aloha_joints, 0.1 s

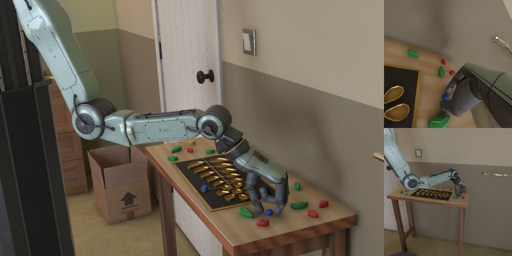R joints -15 16 81 5 -61 -9, 660 198 19, 0 0 -100, 92 39 0, 12, tips 19 34 148, 20 79 150, 8 52 89, -13 48 80. Torso joints 726. Base. Camera 1218 -773 575, -60 74 -29, 79 61 -7
[-0.270, 0.282, 1.422, 0.092, -1.061, -0.151, 0.11, 0.019, 0.034, 0.148, 0.020, 0.079, 0.150, 0.008, 0.052, 0.089, -0.013, 0.048, 0.080, 0.726, 0.000, 0.000, 0.000]

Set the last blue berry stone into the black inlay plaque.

[-0.269, 0.281, 1.421, 0.092, -1.061, -0.149, 0.08, 0.019, 0.037, 0.148, 0.020, 0.075, 0.150, 0.008, 0.052, 0.089, -0.013, 0.048, 0.080, 0.726, 0.000, 0.000, 0.000]
